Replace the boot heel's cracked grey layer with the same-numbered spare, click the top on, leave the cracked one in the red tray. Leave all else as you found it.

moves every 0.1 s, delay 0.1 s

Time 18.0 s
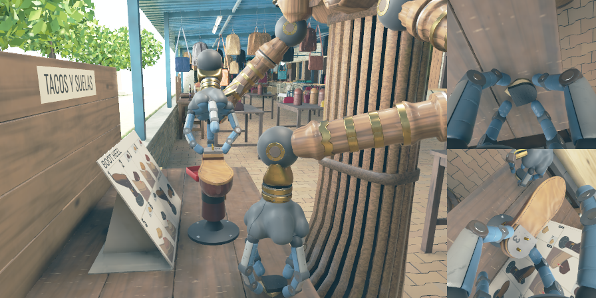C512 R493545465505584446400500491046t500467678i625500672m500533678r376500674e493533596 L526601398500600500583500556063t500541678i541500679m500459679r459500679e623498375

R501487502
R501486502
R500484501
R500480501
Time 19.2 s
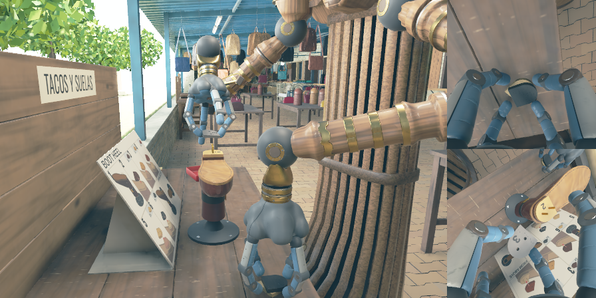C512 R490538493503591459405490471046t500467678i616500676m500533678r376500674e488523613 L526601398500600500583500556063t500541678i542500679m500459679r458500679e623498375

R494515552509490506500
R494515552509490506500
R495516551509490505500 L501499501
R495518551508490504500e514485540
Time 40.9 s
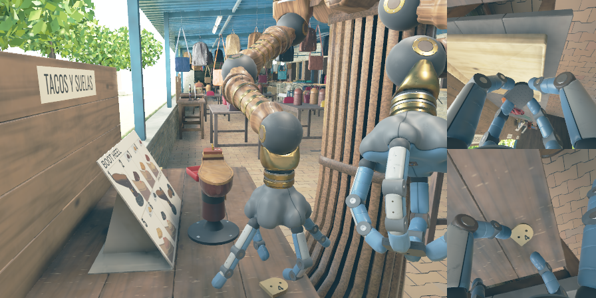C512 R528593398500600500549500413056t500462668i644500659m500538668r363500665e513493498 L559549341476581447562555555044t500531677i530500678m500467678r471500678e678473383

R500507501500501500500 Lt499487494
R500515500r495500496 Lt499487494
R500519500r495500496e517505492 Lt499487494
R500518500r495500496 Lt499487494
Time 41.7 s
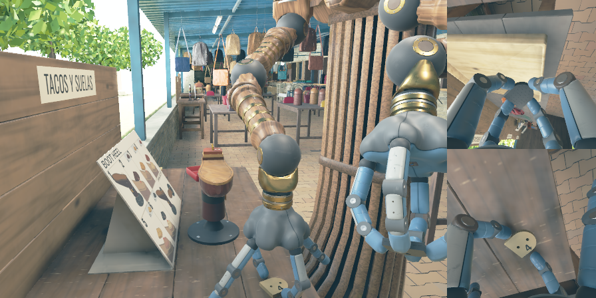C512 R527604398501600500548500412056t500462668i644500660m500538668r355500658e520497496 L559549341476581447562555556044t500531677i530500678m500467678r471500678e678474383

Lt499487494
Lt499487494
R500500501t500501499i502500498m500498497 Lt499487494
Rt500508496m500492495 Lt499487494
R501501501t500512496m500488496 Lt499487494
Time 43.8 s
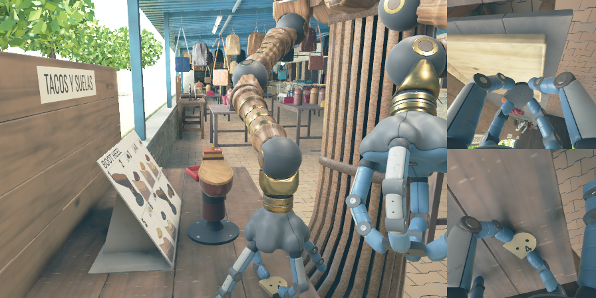C512 R527605397500600499548500412041t500467663i634500667m500528663r366500667e521497495 L559549341476581447562555555044t500531677i530500678m500467678r471500678e678474383

R500495503 Lt499487494
R501492503 Lt499487494
R501490502 Lt499487494
R500489502t500504498i498500501m500492495r502500501 Lt499487494
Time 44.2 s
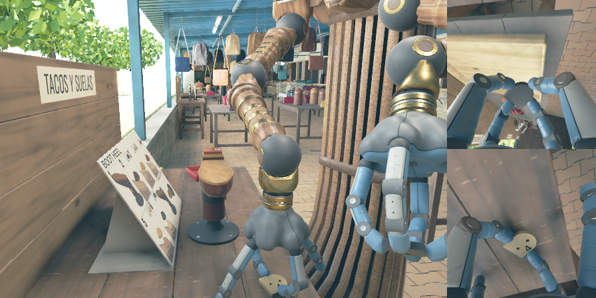C512 R527604397500600500548500412040t500468662i631500669m500528664r369500669e519497496 L559549341476581447562555555044t500531677i530500678m500467678r471500678e678474383

R500489502i495500503r504500502 Lt499487494
R501485501t500505498i494500504m500490494r505500503 Lt499487494
R501481501i493500504m500490493r507500504 Lt499487494
R501482502t500506497i493500504m500488493r508500504 Lt499487494
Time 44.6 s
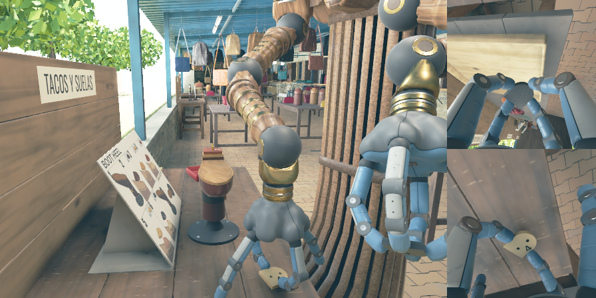C512 R527599397500600500548500412040t500468662i627500671m500528664r372500671e516495496 L559549341476581447562555555044t500531677i530500678m500467678r471500678e678474383

R500484502 Lt499487494
R500490501i494500503r506500503 Lt499487494
Lt499487494
R501499502 Lt499487494
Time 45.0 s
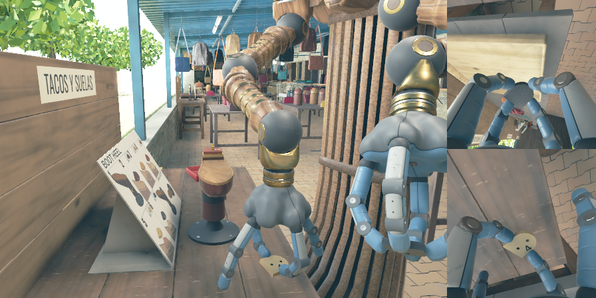C512 R527592397500600500548500412040t500468663i620500675m500528664r380500675e513492497 L559549341476581447562555555044t500531677i530500678m500467678r471500678e678474383

Rt500506497i497500501r502500501 Lt499487494
R500498502 Lt499487494
R500490502500499500500e500492497 Lt499487494
R502479502 Lt499487494
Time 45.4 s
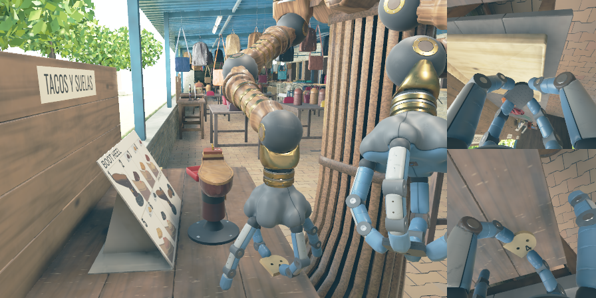C512 R527592397500600500548500412040t500468663i616500677m500528664r383500677e513492497 L559549341476581447562555555044t500531677i530500678m500467678r471500678e678474383

R503465502500498500500 Lt499487494
R503454503500496499500 Lt499487494m499525486
R504448503500496499500e486476501 Lt499487494
R504446502500496499500t500505498m500488492r501500500e489473498 Lt499487494m499525487
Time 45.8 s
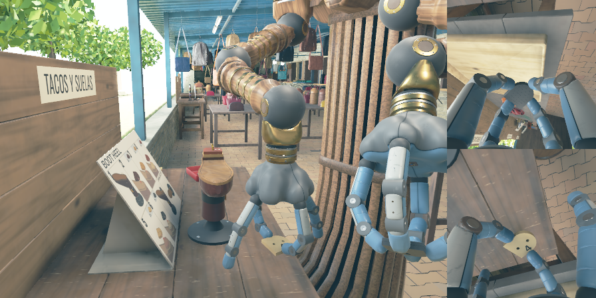C512 R528578398500600500551500414040t500468663i615500677m500528664r383500677e507486499 L559549341476581447562555555044t500531677i530500678m500467678r471500678e678474383

R504445503500496499500e491474497 Lt499487494
R503445503500495499500e492475499 Lt499487494
R501447506500493499500e491476501 Lt499487494
R498449510500492498500e488477504 Lt499487494
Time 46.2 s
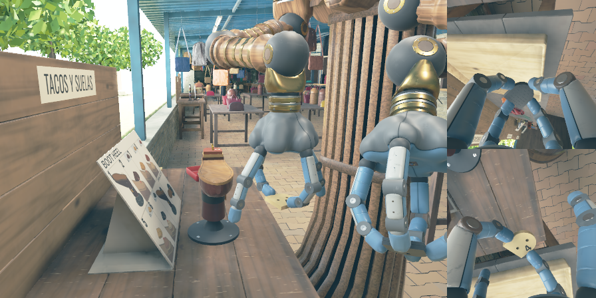C512 R530555399501600499557498418040t500468663i615500677m500528664r385500677e500474500 L559549341476581447562555555044t500531678i530500678m500467678r471500678e678473383

R493454516500489498500 Lt499487494
R488460520500486498500 Lt499487494
R485472524500484497500 Lt499487494
R483483525500484497500 Lt499487494
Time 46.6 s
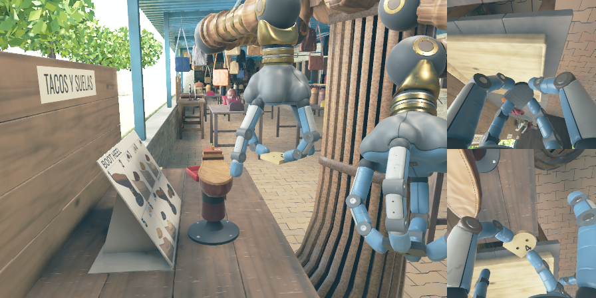C512 R527535404503600498570496428040t500468664i615500677m500527664r385500677e491465506 L559549341476581447562555555044t500531678i530500678m500467678r471500678e678474383

R482492525500485498500e482498520 Lt499487494
R482498525500485498500e483499520 Lt499487494
R481501525500485498500 Lt499487494
R481503526500486498500 Lt499487494
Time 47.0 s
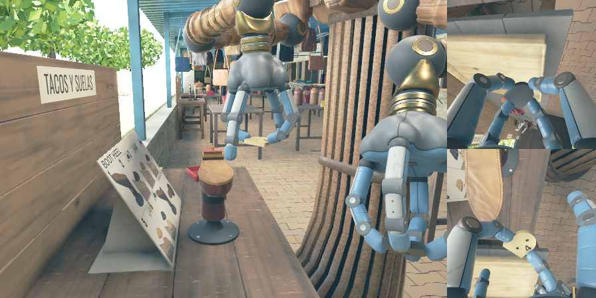C512 R519530415507600498585493447040t500468664i615500677m500527664r385500677e481464516 L559549341476581447562555555044t500531678i530500678m500467678r471500678e678474383

R481504526500486498500 Lt499487494
R481505525500485498500 Lt499487494
R481505525499485498500e487504523 Lt499487494
R481505525499486498500e488503522 Lt499487494
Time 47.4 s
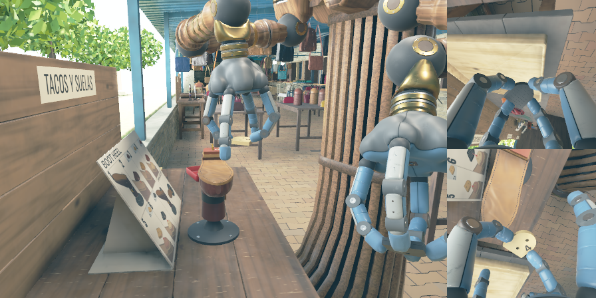C512 R510532426510599499594490468040t500468664i615500677m500527664r385500677e474467527 L559549341476581447562555555044t500531678i530500678m500467678r471500678e679474383

R481504525500486498500e490505521 Lt499487494
R482504525500486498500e491505520 Lt499487494
R482504525500486498500e491503521 Lt499487494
R482504524499487498500 Lt499487494
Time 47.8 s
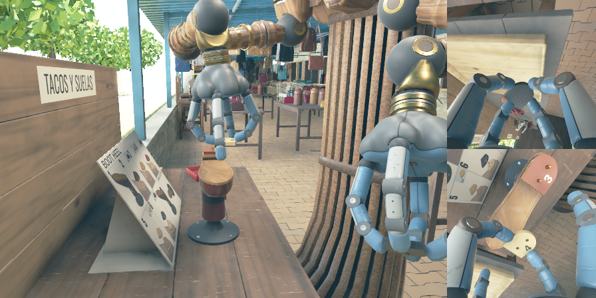C512 R501535437513599500599487490040t500468664i615500677m500527664r385500677e468469539 L559549341476581447562555555044t500531678i530500678m500467678r471500678e679474383

R486503519499489498500 Lt499487494
R490502514500492499500 Lt499487494i489498495
R495501508 Lt499487493
Lt499487493
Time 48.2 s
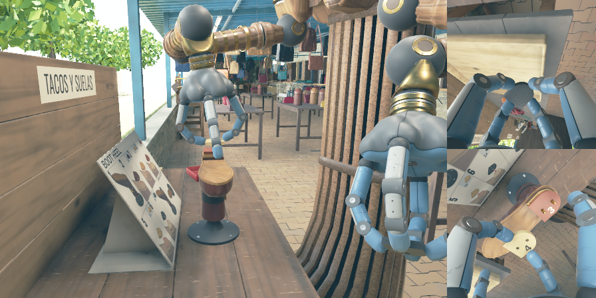C512 R495536445516599501598484508040t500468664i615500677m500527664r385500677e465471547 L558549341476581447562555555044t500531678i530500678m500467678r471500678e679474383

Lt499487494
Lt499487494
R501499503m500488491 Lt499487494
R500499509 Lt499487494
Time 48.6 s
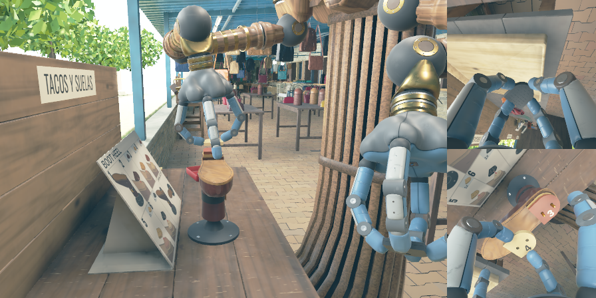C512 R494537445516599502598484508040t500468664i615500677m500527664r385500677e465471547 L559549341476581447562555556044t500531677i530500678m500468678r471500678e679474383

R500500516500500501500 Lt499487494
R499500521 Lt499487494
R499500524500499501500e494499519 Lt499487494
R499500525500499501500 Lt499487494
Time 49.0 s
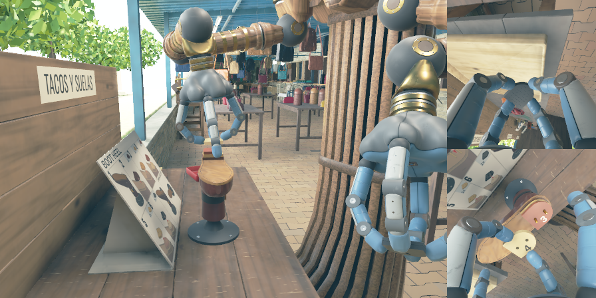C512 R494537451515599502599485508040t500467664i615500677m500527663r385500677e464472553 L559549341476581447562555555044t500531677i530500678m500468678r471500678e679474383

R500500524500500501500 Lt499487494i489497495
R500503522 Lt499487494
R499505518501500501500 Lt499487494
R500506511 Lt499487494
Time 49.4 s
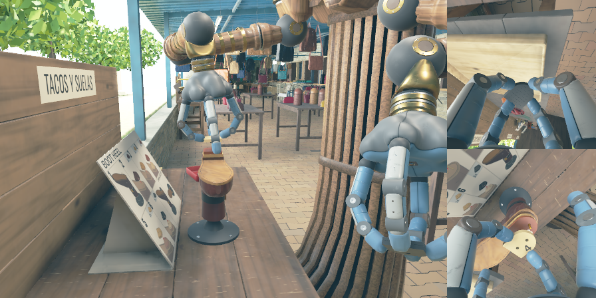C512 R494538461513599501599487509040t500467664i615500677m500527663r385500677e461472562 L559549341476581447562555555044t500531677i530500678m500468678r471500678e679474383

R500507504 Lt499487494
R500506501 Lt499487494
R501504501 Lt499487494
R501503502 Lt499487494
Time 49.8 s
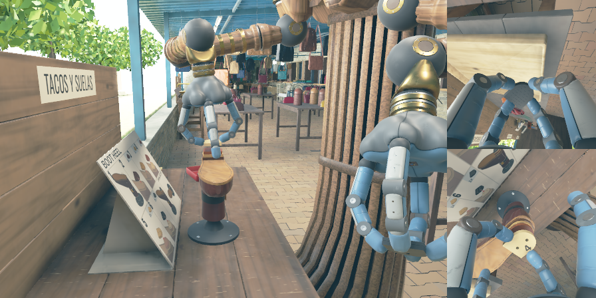C512 R493541464512599502599487509040t500467664i615500677m500527663r385500677e461474564 L559549341476581447562555555044t500531677i530500677m500468678r471500678e679474383

R501503502 Lt499487494
Lt499487494
Lt499487494
Lt499487494
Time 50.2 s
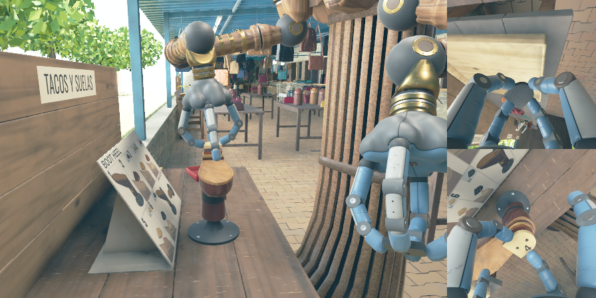C512 R494542464512599502599487509040t500467664i615500677m500527663r385500677e461475564 L559549341476581447562555555044t500531677i530500678m500468678r471500678e679474383

Lt499487494
R500500501 Lt499487494m500524488
R500502502 Lt499487494
R501505502 Lt499487494
Lt499487494
Lt499487494
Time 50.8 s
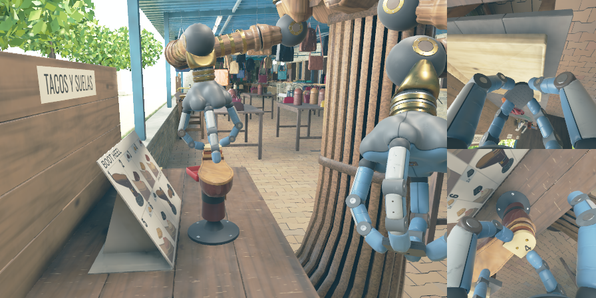C512 R494544464513599502599487509040t500467664i615500677m500527663r385500677e461476564 L559549341476581447562555555044t500531677i530500678m500467678r471500678e679474383

Rm500488493 Lt499487494
Lt499487494
Rt500505498m500491495 Lt499487494
R500500501t500502499m500496498e500499499 Lt499487494
R500501501t500499500m500500499e500499499 L500498502t499487494
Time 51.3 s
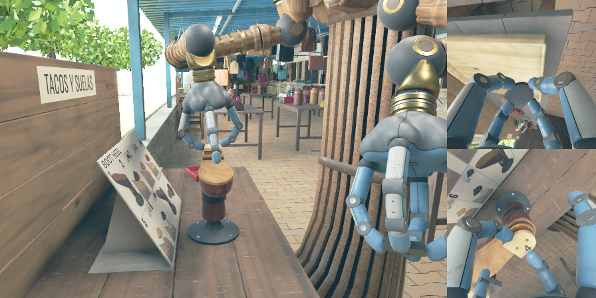C512 R494544464512599502599487509040t500467664i615500677m500527663r385500677e462476564 L559549341476581447562555555044t500531677i530500678m500467678r471500678e679474383

Rt500498500m500501500e500499499 L496497509501499500500t499487494
R501500502t500498500m500502499 L491496518502497500500t499487494
Rt500497502m500503500 L485495529504495500500t499487494
R500499501t500495505i504500498m500506501r496500498 L480494538506493500500t499487494e470512487
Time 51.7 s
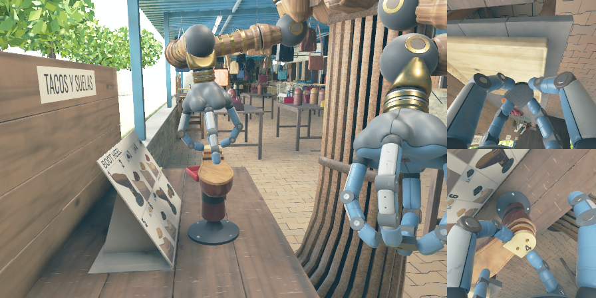C512 R493544464512599502599488509043t500466664i615500677m500528663r385500677e461475564 L557548345477582448561554558044t500531677i530500678m500467678r471500678e676475382

R500490501t500488511i516500492m500510508r485500492 L477492543506492500500t499487494e463512485
R500479503t500491508i521500489m500509507r483500491 L476492545506492499500t499487494e458514485
R500471511t500499502i520500488r479500487 L476492546507491499500t499487494e455513485
R499469521499500501500t500504497i514500490r483500488 L476492546507491500500t499487494e452514488
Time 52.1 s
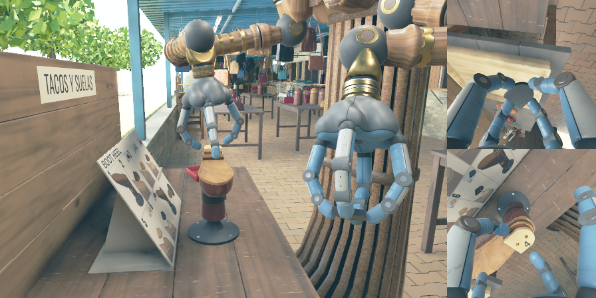C512 R493540464512599502599487509061t500456673i629500671m500538669r373500671e461473564 L547546363482586453554549569044t500531677i530500678m500467678r471500678e662480377

R498478536t500502499i508500493r488500491 L475492546507492500500t499487494e450516491
R497490549500500502500t500502498i506500495r493500494 L475492547507492499500t499487494e447506489
R496498554499500503500t500501500i505500496 L476492547507491499500t499487494e444482484
R495502554499499503500t500501500i505500496 L476492546507491499500t499487494e442464483
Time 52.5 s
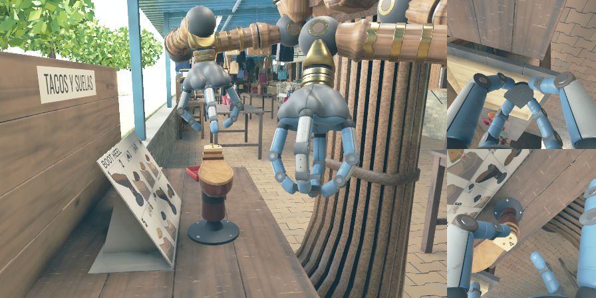C512 R492531478510600501599490509060t500460671i641500662m500539670r356500659e458469579 L536543383488591461544540580044t500531677i530500678m500467678r471500678e641485372

R496505554500500503500i504500497 L476492545507492500500t499487494e443467489
R496506553500500503500 L476492545507492500500t499487494e446472493
R497507553500500504500 L476492545508492500500t499487494e447483499
R497508553500500504500 L476492545508492500500t499487494e449483502
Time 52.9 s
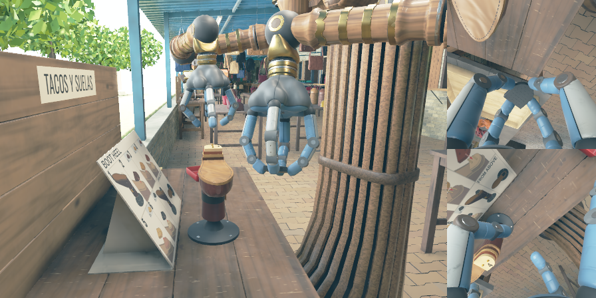C512 R490533502504600499599496509059t500461671i646500658m500540670r355500658e460470603 L526540403493595469533532589044t500531677i530500678m500467678r471500678e616471367

R497508553500500504500 L476492545507492500500t499487494e449488506
R496508553500500504500 L476492545507492500500t499487494e453503510
R496507551500500504500 L476493545508492500500t499487494e454499512
R497506546499500503500 L476493545508492500500t499487494e455488512
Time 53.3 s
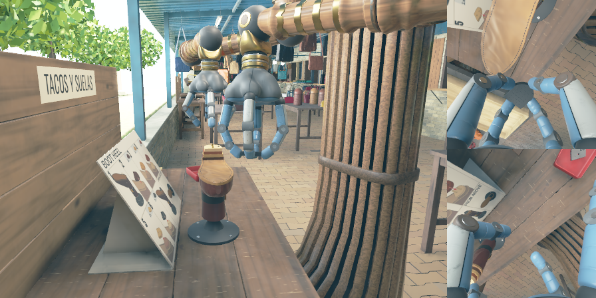C512 R488537525498600497600503509059t500461671i645500658m500540670r355500658e467470629 L515537424497598478521522595044t500531677i530500678m500467678r471500678e594468369

R499505535500500503500 L476493544507492500500t499487494e457493514
R499503524 L477493544507492500500t499487494e461505516
R500501511 L477493543508492500500t499487494e464511518
R501500502500500500500 L477494543508492501500t499487494e465510520
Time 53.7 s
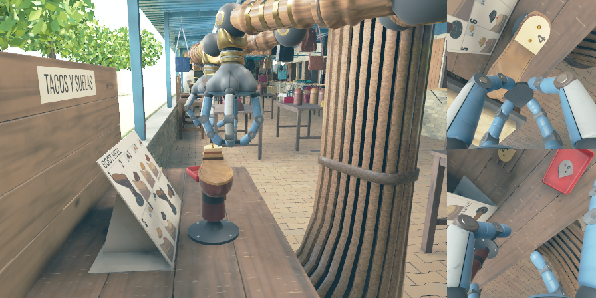C512 R486539542493600496599507509059t500461671i645500658m500540670r355500658e477470647 L504534444500599489508511599044t500531677i530500678m500467678r471500678e575466376

L479498540507492501500t499487494
R501499500 L483503535506493501500t499487494
L490509522t499487494
L497513508501499501500t499487494
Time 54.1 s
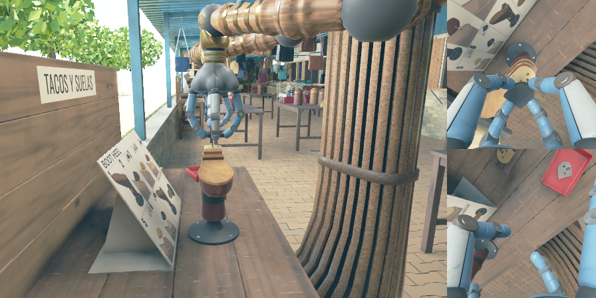C512 R486539542493600496599507509059t500461671i645500658m500540670r355500658e478470648 L494533463500600499496501600044t500531677i530500678m500467678r471500678e561471384

L501509501t499487494m499524488
L502503499t499487494
L501500499501500500500t499487494
Lt499487494
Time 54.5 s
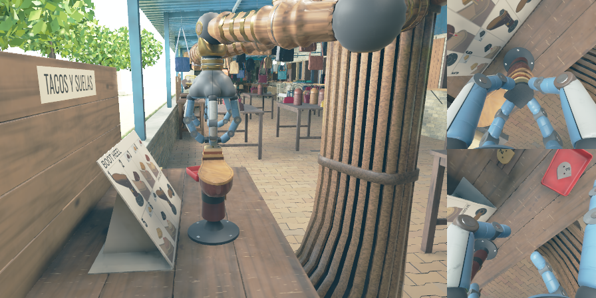C512 R486539542493600496599507509059t500461671i645500658m500540670r355500658e478470648 L493537465500600500495500600044t500531677i530500677m500467678r471500678e560474386

Lt499487494
Lt499487494
R502500499 L502499499t499487494
R502500498 L503499499t499487494
